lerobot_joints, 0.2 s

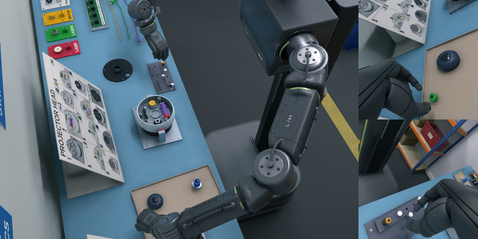R joints 94 63 -122 109 121 -56 -91, 379 -232 91, 3 -5 -100, -46 89 -6, 9, tips 13 24 105, 13 54 106, 5 36 63, -8 34 55, -18 33 50. L joints 72 55 -98 55 135 -50 -77, 573 389 53, 0 0 -100, -58 81 0, 13, tips 13 -21 104, 13 -57 105, 5 -37 62, -8 -34 55, -18 -33 50. Torso joints 756. Base. Camera 598 774 1202, -15 -53 -83, -96 28 0
{"right_j1.pos": 94.0, "right_j2.pos": 63.2, "right_j3.pos": -122.1, "right_j4.pos": 109.0, "right_j5.pos": 120.7, "right_j6.pos": -56.1, "right_j7.pos": -90.8, "right_grip.pos": 11, "right_thumb_x.pos": 12.9, "right_thumb_y.pos": 24.2, "right_thumb_z.pos": 104.7, "right_index_x.pos": 13.1, "right_index_y.pos": 54.5, "right_index_z.pos": 105.6, "right_middle_x.pos": 5.0, "right_middle_y.pos": 36.4, "right_middle_z.pos": 62.5, "right_ring_x.pos": -8.3, "right_ring_y.pos": 33.8, "right_ring_z.pos": 55.5, "right_little_x.pos": -17.8, "right_little_y.pos": 32.9, "right_little_z.pos": 49.9, "left_j1.pos": 71.9, "left_j2.pos": 55.0, "left_j3.pos": -97.8, "left_j4.pos": 55.1, "left_j5.pos": 134.7, "left_j6.pos": -49.6, "left_j7.pos": -77.1, "left_grip.pos": 16, "left_thumb_x.pos": 12.6, "left_thumb_y.pos": -21.5, "left_thumb_z.pos": 104.3, "left_index_x.pos": 12.9, "left_index_y.pos": -57.4, "left_index_z.pos": 105.4, "left_middle_x.pos": 4.8, "left_middle_y.pos": -36.6, "left_middle_z.pos": 61.8, "left_ring_x.pos": -8.2, "left_ring_y.pos": -34.3, "left_ring_z.pos": 55.0, "left_little_x.pos": -18.0, "left_little_y.pos": -33.2, "left_little_z.pos": 50.0, "t1.pos": 755.8, "forward.pos": 0.0, "left.pos": 0.0, "turn_left.pos": 0.0}

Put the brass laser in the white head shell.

{"right_j1.pos": 92.0, "right_j2.pos": 63.1, "right_j3.pos": -122.4, "right_j4.pos": 107.1, "right_j5.pos": 119.2, "right_j6.pos": -59.4, "right_j7.pos": -98.1, "right_grip.pos": 12, "right_thumb_x.pos": 13.0, "right_thumb_y.pos": 23.5, "right_thumb_z.pos": 104.8, "right_index_x.pos": 13.0, "right_index_y.pos": 54.9, "right_index_z.pos": 105.7, "right_middle_x.pos": 5.0, "right_middle_y.pos": 36.8, "right_middle_z.pos": 62.5, "right_ring_x.pos": -8.8, "right_ring_y.pos": 33.8, "right_ring_z.pos": 55.6, "right_little_x.pos": -17.1, "right_little_y.pos": 33.0, "right_little_z.pos": 50.0, "left_j1.pos": 71.9, "left_j2.pos": 55.1, "left_j3.pos": -97.9, "left_j4.pos": 55.2, "left_j5.pos": 134.7, "left_j6.pos": -49.6, "left_j7.pos": -77.1, "left_grip.pos": 16, "left_thumb_x.pos": 12.8, "left_thumb_y.pos": -22.0, "left_thumb_z.pos": 104.3, "left_index_x.pos": 12.8, "left_index_y.pos": -56.6, "left_index_z.pos": 105.3, "left_middle_x.pos": 4.7, "left_middle_y.pos": -36.8, "left_middle_z.pos": 61.9, "left_ring_x.pos": -8.0, "left_ring_y.pos": -34.2, "left_ring_z.pos": 54.3, "left_little_x.pos": -17.9, "left_little_y.pos": -33.2, "left_little_z.pos": 50.2, "t1.pos": 755.8, "forward.pos": 0.0, "left.pos": 0.0, "turn_left.pos": 0.0}
